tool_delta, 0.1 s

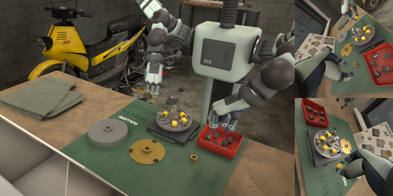R 33 412 753, -3 99 12, -12 12 -99, 3, tips 12 28 104, 15 50 105, 5 37 55, -8 34 49. L 205 390 523, 0 100 0, 99 0 -17, 14, tips 13 -21 105, 13 -58 106, 6 -36 62, -9 -34 55. Base. Camera 519, 0 49 87, 100 -1 0

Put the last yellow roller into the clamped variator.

R524547493509494461497t503514495i501486495m500500499r500500499 L498500501500500500499i500500500m500500500r500501499 B500500500
